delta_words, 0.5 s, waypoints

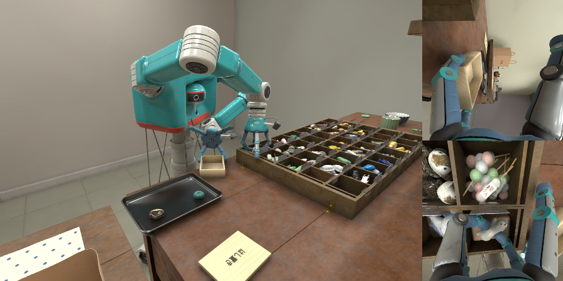R 154 331 750, -3 99 -17, -99 -1 13, 15, tips 0 -14 111, 88 0 115, 0 14 111, -88 0 116. L -6 305 734, 1 4 -100, 71 -71 -2, 126, tips 0 98 105, 66 0 124, 0 -66 124, -102 0 102. Camera 373, -1 35 94, 100 3 0

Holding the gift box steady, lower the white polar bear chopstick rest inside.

R up 5 close 14t500502499i498500502m500497498r498500498 L right 0t500500500i496500501m500503501r500500500
